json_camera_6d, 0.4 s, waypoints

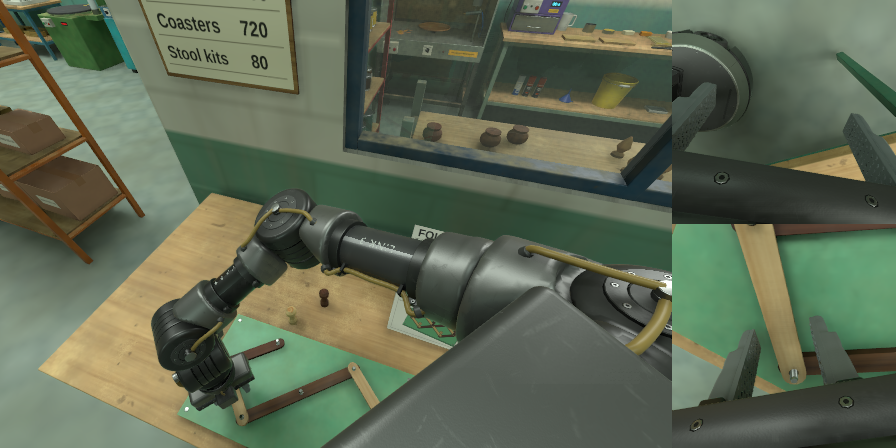R -224 373 635, 0 69 72, 86 -37 36, 44. L -530 474 386, 0 69 72, -63 -56 54, 110. Base. Camera 769, 0 -69 -72
{"right": {"position": [-0.224, 0.373, 0.635], "rotation": [-0.513, -0.620, 0.593, 0.858, -0.367, 0.359], "gripper": 0.044}, "left": {"position": [-0.530, 0.474, 0.386], "rotation": [-0.779, 0.452, -0.435, -0.627, -0.564, 0.537], "gripper": 0.110}, "base": [0.000, 0.000, 0.000]}

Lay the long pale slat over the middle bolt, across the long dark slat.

{"right": {"position": [-0.172, 0.314, 0.649], "rotation": [-0.513, -0.621, 0.594, 0.859, -0.366, 0.359], "gripper": 0.044}, "left": {"position": [-0.530, 0.474, 0.386], "rotation": [-0.779, 0.452, -0.435, -0.627, -0.564, 0.537], "gripper": 0.110}, "base": [0.000, 0.000, 0.000]}
